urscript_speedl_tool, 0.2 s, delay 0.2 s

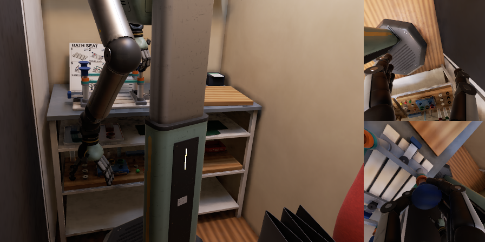R -190 293 1516, 13 99 -5, 88 -13 -46, 27, tips 0 -21 145, 23 12 144, 0 23 147, -23 13 145. L -308 631 1005, -2 100 -2, -100 -2 5, 126, tips 0 76 145, 23 -74 147, 0 -74 147, -23 -74 147. Base. Camera 1301, 2 35 94, 100 -6 0

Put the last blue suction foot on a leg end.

speedl(in_tool([0.000, -0.002, 0.025, 0.00, 0.00, 0.00]), a=5) # right
rq_move(231) # right
set_thumb([0.000, 0.000, 0.000]) # right
set_index([0.000, 0.000, 0.000]) # right
set_middle([0.000, 0.000, 0.000]) # right
set_ring([0.000, 0.000, 0.000]) # right
speedl(in_tool([0.000, 0.000, 0.000, 0.00, 0.00, 0.00]), a=5) # left
rq_move(0) # left
set_thumb([0.000, 0.000, 0.000]) # left
set_index([0.000, 0.000, 0.000]) # left
set_middle([0.000, 0.000, 0.000]) # left
set_ring([0.000, 0.000, 0.000]) # left
set_base([0.000, 0.000, 0.00])
